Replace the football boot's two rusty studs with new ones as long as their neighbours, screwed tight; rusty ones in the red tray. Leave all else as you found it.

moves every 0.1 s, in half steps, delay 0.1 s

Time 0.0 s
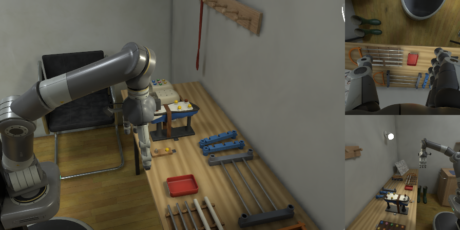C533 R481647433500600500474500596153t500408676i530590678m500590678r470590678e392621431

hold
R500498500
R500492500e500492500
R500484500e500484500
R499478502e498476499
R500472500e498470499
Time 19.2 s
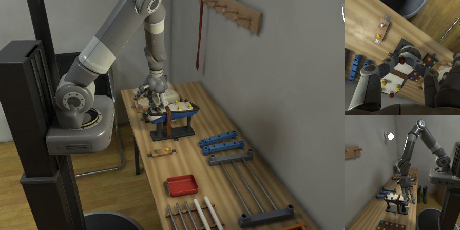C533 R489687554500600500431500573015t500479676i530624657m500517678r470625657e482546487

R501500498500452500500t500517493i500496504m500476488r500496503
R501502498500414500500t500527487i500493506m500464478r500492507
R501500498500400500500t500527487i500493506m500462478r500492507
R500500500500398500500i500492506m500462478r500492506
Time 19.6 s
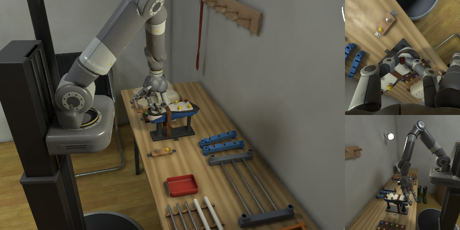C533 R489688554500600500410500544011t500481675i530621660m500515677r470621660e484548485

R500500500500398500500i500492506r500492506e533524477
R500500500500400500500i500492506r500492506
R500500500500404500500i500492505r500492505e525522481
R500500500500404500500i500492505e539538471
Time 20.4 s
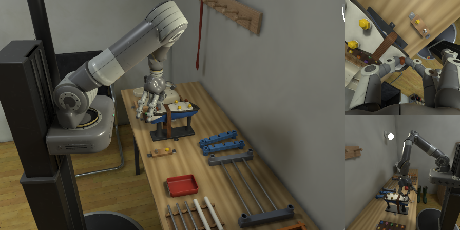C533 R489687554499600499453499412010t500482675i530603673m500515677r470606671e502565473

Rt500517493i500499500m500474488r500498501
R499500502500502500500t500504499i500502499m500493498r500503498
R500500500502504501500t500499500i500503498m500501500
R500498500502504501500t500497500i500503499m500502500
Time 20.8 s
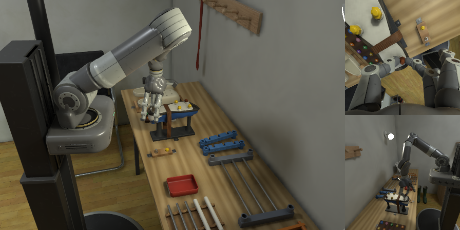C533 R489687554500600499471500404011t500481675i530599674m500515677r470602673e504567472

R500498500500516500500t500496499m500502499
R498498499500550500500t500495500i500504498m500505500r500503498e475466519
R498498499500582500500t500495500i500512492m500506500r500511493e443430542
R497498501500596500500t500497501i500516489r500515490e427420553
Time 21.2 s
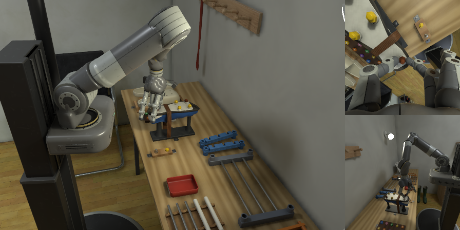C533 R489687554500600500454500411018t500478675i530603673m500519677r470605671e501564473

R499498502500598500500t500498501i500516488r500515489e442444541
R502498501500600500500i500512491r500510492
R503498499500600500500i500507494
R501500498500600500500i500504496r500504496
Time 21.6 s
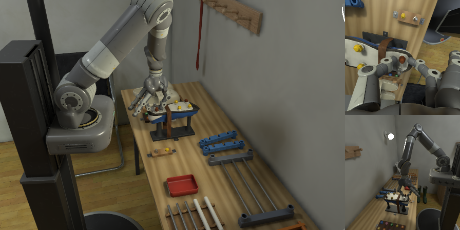C533 R489687555500600500405500468027t500474676i530620661m500524678r470620661e489551482

R500500500500602500500i500502498
R500500500500604500500r500502498
R501500498500602500500t500503500m500498500
R500500500500572500500t500505500m500496500
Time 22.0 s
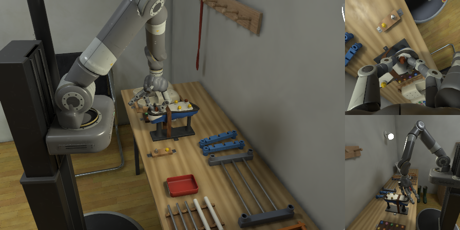C533 R489687554500600500411500545027t500474676i530624657m500524678r470621660e483547486

R498502499500532500500t500505500
R501504498500510500500t500505500m500496500
Rt500505500m500496500
Rt500505500m500496500
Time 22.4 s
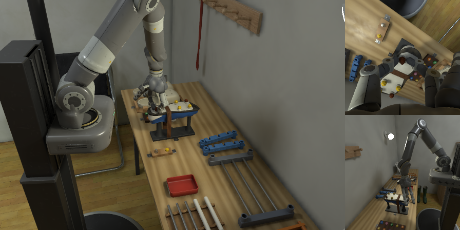C533 R489687554500600500432500573019t500479676i530624657m500520678r470622659e481545488

Rt500501500m500496500
Rt500504498m500495498
Rt500514494i500495504m500479491r500499500
R498500499500496500500t500524488i500493506m500465481r500496503
R498500499500464500500t500527486i500493506m500461478r500493506
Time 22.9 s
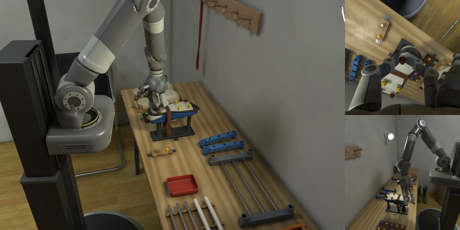C533 R489688554500600500432500573013t500481676i530624658m500517678r470621660e481545488

R500500500500422500500t500527486i500492506r500493505
R500498500500400500500i500492506r500495504
R502498507502394501500i500492506r500496503
R504500514504394499500i500492505r500494504e531522479
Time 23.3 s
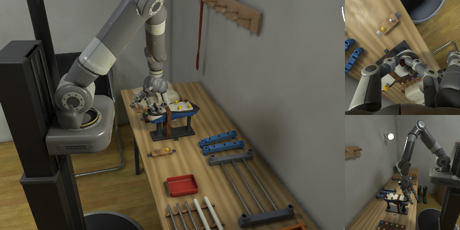C533 R488688552500600499406500533008t500482675i530614665m500513676r470612668e484547485

R504498525504396499500t500526487i500492505r500497502e538530475
R500496532506396500500t500524489i500492505m500473484e536530481
R494496536506394502500t500523489i500492505m500473484r500499501e530528485
R490498530504396501500i500492504e549548474
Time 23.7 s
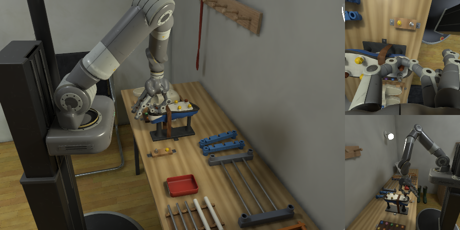C533 R490688551500600498409499458000t500489673i530605671m500504673r470607671e491552480

R485498526506398502500i500495502m500472482e566572461
R480498523506404502500t500523488i500497501m500471482r500500499e561574464
R476498519504438501500i500497501r500501499e533544484
hold
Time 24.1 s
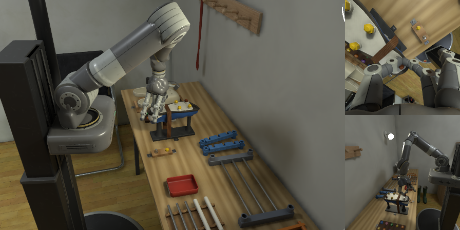C533 R492688553501600499466499406000t500489674i530598675m500506674r470606671e503566471

Rt500516492i500504498m500478488r500505497
R473500512503502503500t500499499i500518490m500498498r500512492
R473498512t500486502i500522487m500515503r500516488
R471498511503504503500t500483502i500520487m500518503r500514489
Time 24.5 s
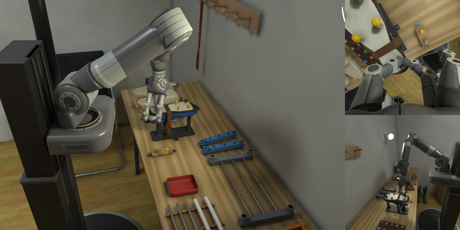C533 R492687553501600499469499405000t500489674i530601673m500507675r470611668e503566471

R474496508501536503500t500484502i500515489m500518503e485478514
R489498502500574500500t500488501m500512502e452440534
R501498498500592500500t500496501m500504501e427420547
R504498499502600501500t500501500i500502498m500498500e433434540
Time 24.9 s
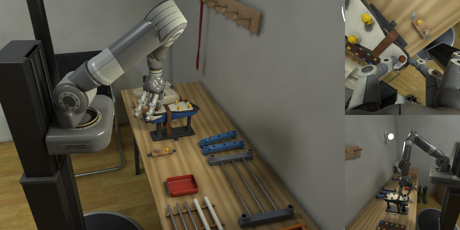C533 R488687555500600499443499418031t500472676i530623659m500526678r470624658e498560476

R504496499502600501500
R503498499500600500500
R501500498500600500500
R497500501500602500500i500503497
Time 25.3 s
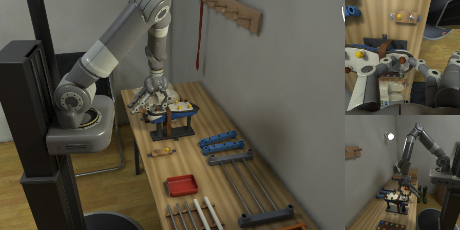C533 R489687554500600500400500491029t500473676i530623659m500525678r470624658e486549483

R497500501500602500500t500501500
R500500500500604500500
R500500500500582500500t500506500i500502498m500495500
R500502500500542500500
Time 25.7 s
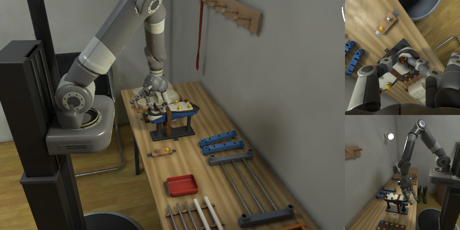C533 R489687554500600500418500558028t500473676i530622659m500525678r470624658e481546487

R498504499500514500500t500506500m500495500
R501502498500504500500t500506500m500495500
R500500500t500501500m500495500
Rt500501500m500499500
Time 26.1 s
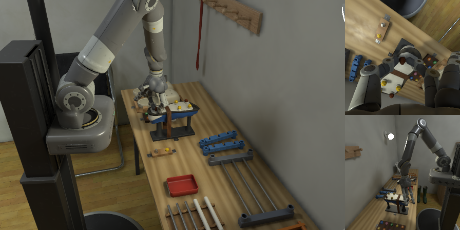C533 R489687554500600500432500573018t500479676i530622660m500520678r470624658e480545488

Rt500511495i500501499m500484493r500499500
Rt500522490i500498502m500470485r500496503
R500500500500476500500t500529486i500494505m500460477r500492506e513508492
R500500500500434500500i500492506r500493506
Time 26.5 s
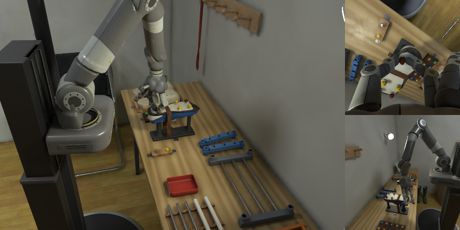C533 R489688554500600500430500571013t500480675i530620661m500517677r470618663e480545489

R500500500500406500500i500491506r500495504
R501498504500396500500i500493505m500463479r500497502
R504498512502394501500i500492505m500464479r500497502
R506498521504396501500t500527486i500492505m500467480
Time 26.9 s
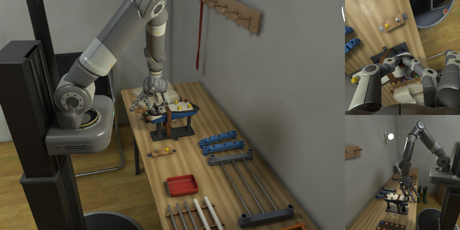C533 R488688551500600498401500510003t500483675i530611668m500509675r470610669e485548485

R503496528506396500500t500524488m500472483r500497502e536530476
R495496534506394500500t500523488i500494503m500474484e540534476
R489496539508394503500i500495502m500473484e553550469
R487498532504398501500i500495502e568574460
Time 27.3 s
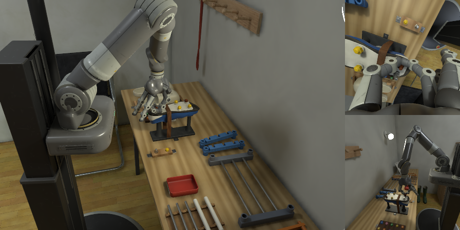C533 R491688551501600498421499439000t500488673i530602673m500503672r470607671e492553479

R481498525506400502500t500522489i500495502e561572464
R478498522505426504500i500495502m500472483e533542484
R475498519503466503500t500523488e511516499
Rt500518491i500501499m500476486r500502498e503506503
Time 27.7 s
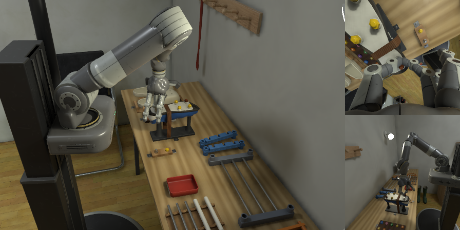C533 R492688553501600499470499405000t500489673i530595676m500506674r470607671e503566471

R470500513504500501500t500504497i500514493m500493495r500508494
R471498511t500489501i500523487m500512502r500510493
R471498511503500503500t500485502i500521487m500518504r500513490
R473496510501526503500t500484502i500516489m500519504r500512491e483478518
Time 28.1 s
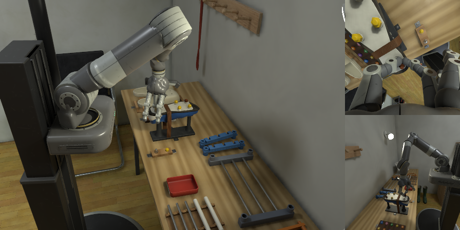C533 R492687553501600499469500405003t500485674i530612667m500511675r470615665e503566471

R484498505501568503500t500487502i500510492m500515503r500506495e450438540
R498498499502594501500t500493501m500506501e426418551
R503496497500600500500t500499500m500499500r500505496e436438539
R503496499500600500500t500502500i500501499
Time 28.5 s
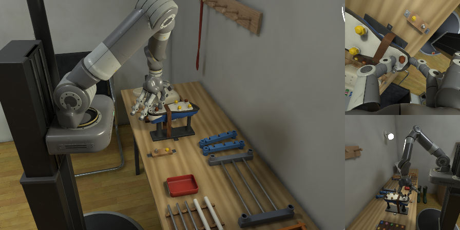C533 R488687554500600500419500442034t500471676i530625657m500527679r470622659e490552481

R503500499500600500500t500503500
R502500501500600500500
R500500500500602500500
R498500499500604500500
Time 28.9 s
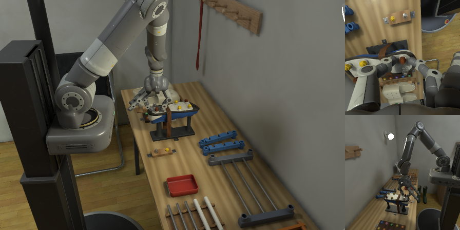C533 R489687554500600500400500507028t500473676i530625657m500525678r470623659e486549484

R497500501500604500500
R498500499500588500500t500505500m500494500
R500502500500550500500
R501504498500518500500t500505500
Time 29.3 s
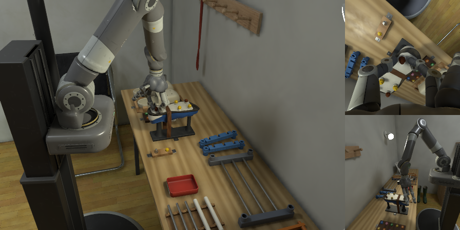C533 R489687554500600500428500570024t500475676i530625657m500523678r470623659e480545488

R500502500500504500500t500505500m500494500
Rt500505500m500494500
Rt500503499m500496498
Rt500513494i500496504m500481491r500499501
Rt500523489i500493506m500467482r500496504
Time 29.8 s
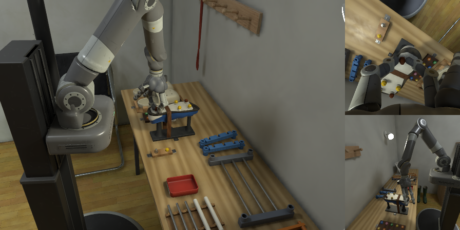C533 R489687554500600500432500573016t500479676i530625657m500518678r470623659e479545489

Rt500527486i500493506m500460477r500492507
R500498500500484500500i500492506r500491507
R500498500500442500500i500492506r500492506
R500498500502410501500t500526487i500492506r500492506
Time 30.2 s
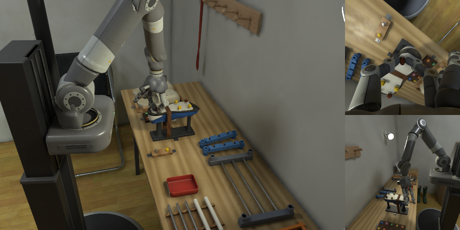C533 R489688554500600500424500565012t500481675i530616664m500516677r470615665e480545489

R501498503502398501500i500492505m500462479r500492505
R501498503500396500500i500492505
R499498504500396500500i500492505r500497502
R499500502500396500500i500492505m500463479r500496502e533524477
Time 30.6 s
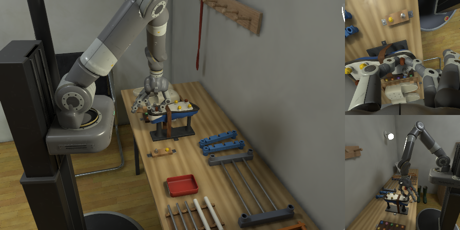C533 R489688554500600500400500492011t500481675i530607670m500515677r470606671e485548484

R499500502500398500500i500493504r500495503e539532471
R497500501500402500500i500496502r500497502e553548461
R497500501500404500500r500497502e567568453
R497500501502404501500i500498500r500498501e562570456
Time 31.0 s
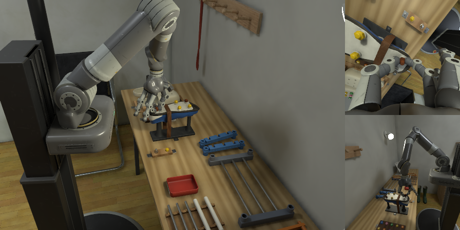C533 R489688554500600499434499425010t500481675i530599675m500515677r470603673e494556478

R497500501502426501500i500498501r500500499e534542476
R497500503500466500500
Rt500514494m500480491r500501499
R496498501501504498500t500499500i500501500m500499500r500500501
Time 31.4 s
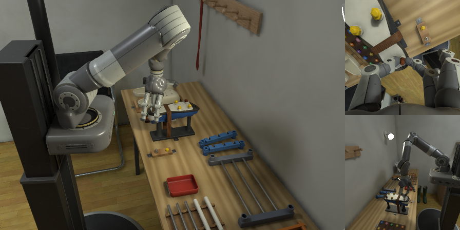C533 R489688554500600500471499404010t500482675i530598675m500515677r470602673e503565472

Rt500498500m500501500
R497498501500502500500t500497500m500502500
R497498501499524502500t500497500m500503500e486482510
R498498499500564500500t500495500i500507496m500505500r500506496e454444531
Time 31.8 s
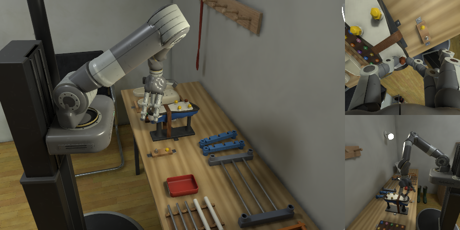C533 R489687554500600500467500406016t500479675i530599675m500518678r470602674e502565472

R498498499500592500500i500516490m500506500r500513491e434428545
R500496500500600500500i500518488r500512492e435438543
R503498499500600500500t500498501i500517488r500515488
R503498499500600500500i500511491
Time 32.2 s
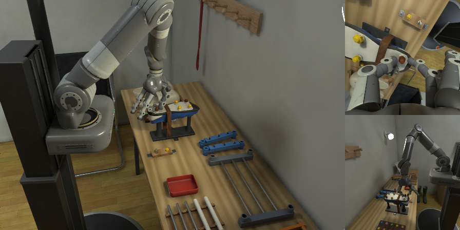C533 R488687555500600500414500448026t500475675i530614666m500524678r470613667e490552481

R500498500500600500500i500508493r500509492
R500500500500602500500r500506495
R500500500500602500500r500504497
R500500500500602500500
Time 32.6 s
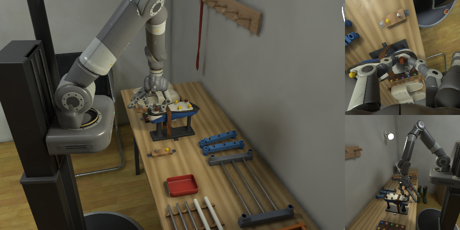C533 R489687555500600500406500534028t500474676i530624658m500524678r470624657e482546486

R499500497500592500500t500505500i500501499m500496501
R501502498500556500500
R500504500500522500500t500505500m500496500
Rt500505500m500494500
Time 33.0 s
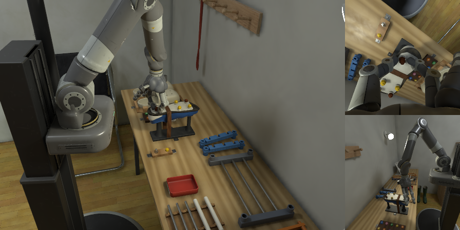C533 R489687554500600500431500572022t500477676i530624657m500522678r470625657e479544489

R500500500500500500500t500505500m500494500
R501500498t500501500
Rm500494500
Rt500508497i500498502m500488495r500498502
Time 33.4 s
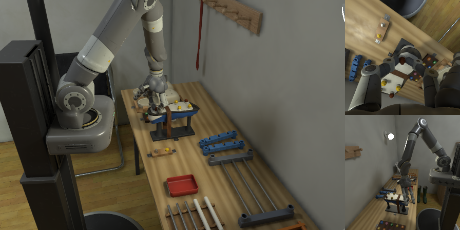C533 R489687554500600500431500573015t500479676i530625657m500517679r470625657e479544489

R500502500500486500500t500519492i500494505m500473487r500494505
R501502498500448500500t500529486i500493506m500461477r500493506
R501500498500412500500t500528486i500492506m500461477r500493506
R501500503500398500500i500492506m500461477r500492506
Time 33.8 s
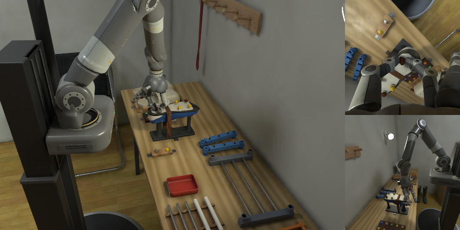C533 R488687554500600500415500552011t500481676i530619661m500515678r470619662e480545488

R503500510503394499500i500492506r500492506
R506498519504392499500t500527486i500492505m500464478r500492506
R504498527504392499500t500525487i500492505m500469480r500492505
R497496535506392500500t500524489i500492505m500472483e539530479
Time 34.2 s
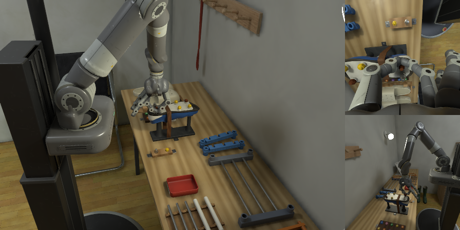C533 R489688550500600497403499477000t500487673i530610668m500504673r470611668e486548483

R492496537506394502500t500523489i500492505r500497502e553544469
R488498534506394502500i500492505r500495502e568566462
R483498526505396504500t500523488i500491504m500470481r500495503e575582454
R478498522506420502500r500496502e558572465
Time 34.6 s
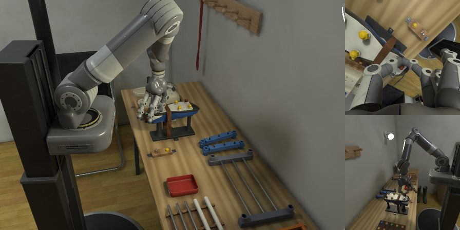C533 R492688552501600498447499415000t500489674i530601674m500505674r470604672e496557476

R475498519504462501500i500495502r500495502e528538486
Rt500520490i500501500m500472483r500499500e508512501
R472500514503500503500t500507496i500512494m500489493r500510494
R473498512503502503500t500490501i500524486m500510501r500520487
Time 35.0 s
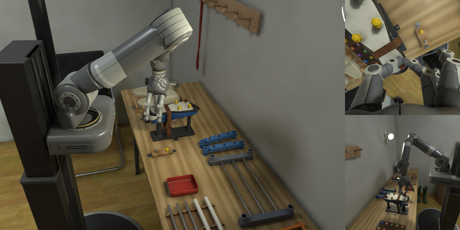C533 R492687553501600499470499405000t500490674i530596675m500506675r470600674e503566471

Rt500484502i500522486m500518503r500520486
R471496509503520503500t500483502i500516489m500519503r500515489e493490508
R479496506501560503500t500486502i500510492m500516503r500509492e466456526
R497498501500588500500t500492501m500507501e436426544
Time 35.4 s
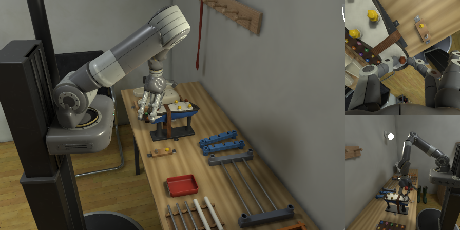C533 R488687555500600499450499413028t500474676i530622660m500525678r470624658e500562474

R503498499500598500500t500499500m500500501e429426545
R503498499502600501500t500502500m500497500
R503498499502600501500t500503500r500503497
R503500499500600500500m500498499r500503497
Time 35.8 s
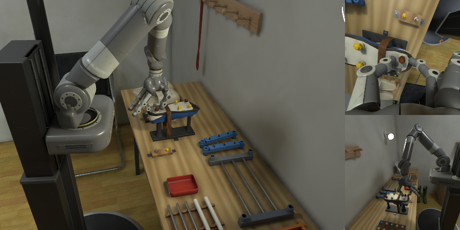C533 R488687554500600500407500464031t500472676i530623658m500526679r470619662e490552481

R500500500500602500500r500503497
R497500501500602500500r500503497
R498498499500604500500r500503497
R500500500500594500500t500506500m500495500r500507494
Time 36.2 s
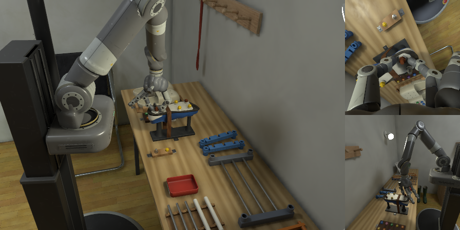C533 R489687554500600500409500542028t500473676i530623658m500524678r470617664e484548485

R500502500500558500500r500508493
R500504500500524500500
Rt500506500m500495500
Rt500506500m500495500
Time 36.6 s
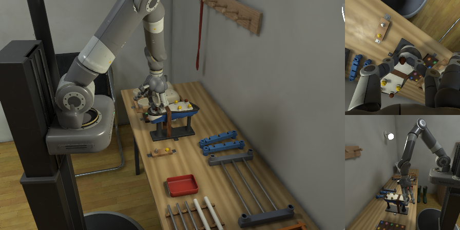C533 R489687554500600500432500573018t500478676i530623658m500520678r470621660e481545488

R498500499500500500500t500501500m500499500
Rt500511495i500499501m500484493r500501499
Rt500521489i500496504m500469484r500498502
Rt500528485i500492507m500460477r500494505
Rt500527486i500491507r500492506
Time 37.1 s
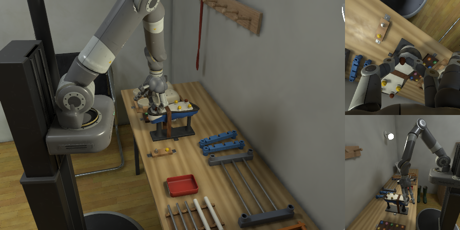C533 R489688554500600500432500573014t500481676i530622659m500517677r470620661e481545488

R500498500500490500500t500527487i500492506r500492506
R499498502500450500500i500492506m500462479r500493505
R499498502500414500500i500492505r500493504
R499498502500400500500i500493505r500494504
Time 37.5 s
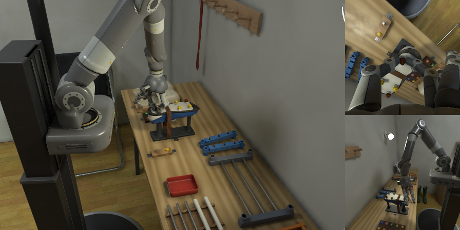C533 R489688554500600500420500560011t500481675i530613667m500515677r470612668e482546487

R503498510502394501500i500496502r500495503
R505498516504394499500i500496502r500494503
R504498527506394500500i500499500m500471482r500496502e535528478
R497496533506394500500t500524488i500496502m500474484r500496502e537532479
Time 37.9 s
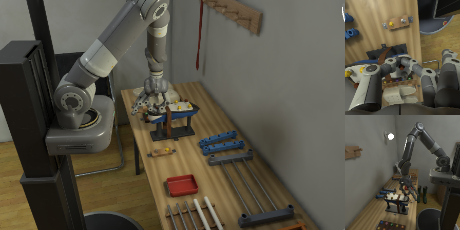C533 R489688550500600498402499480000t500487674i530604672m500503672r470603673e489551481

R492496537506394502500i500495502r500495502e546544476
R487496540506394502500i500494503m500473484e565566463
R485498526506398502500i500495502r500496502e569578458
R480498523506414502500t500523488i500495502m500472483r500496502e544556475
